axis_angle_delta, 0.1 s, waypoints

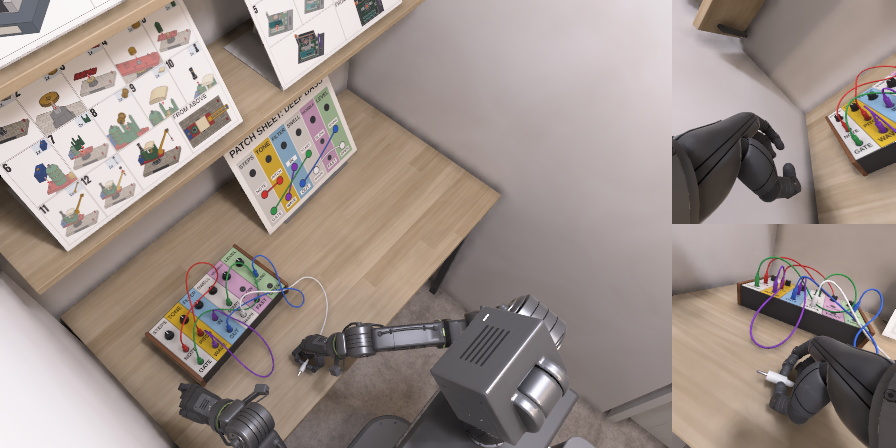R 411 1 820, -4 44 -90, 100 9 0, 2, tips 15 28 90, 17 47 92, 5 38 52, -8 36 47, -18 35 43. L 495 244 1007, 33 9 -94, -91 -25 -34, 12, tips 14 -22 90, 14 -57 92, 5 -37 62, -8 -34 55, -18 -33 50. Base. Camera 154 285 2187, 30 -41 -86, -75 -66 6

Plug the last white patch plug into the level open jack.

right position: 0.0 0.0 3.0; rotation: 0.76 0.25 0.60 0.1; gripper: 0.0; thumb: 0.1 0.8 -0.4; index: 0.0 -0.8 -0.5; middle: 0.0 -0.1 0.1; ring: 0.0 0.0 0.0; little: 0.0 -0.1 0.0
left position: 0.0 0.0 0.0; rotation: 0.02 -0.43 -0.90 0.6; gripper: 1.3; thumb: -0.2 0.0 0.0; index: 0.0 0.0 0.0; middle: 0.0 0.0 0.0; ring: 0.0 0.0 0.0; little: 0.0 0.0 0.0
base: 0.0 0.0 0.0
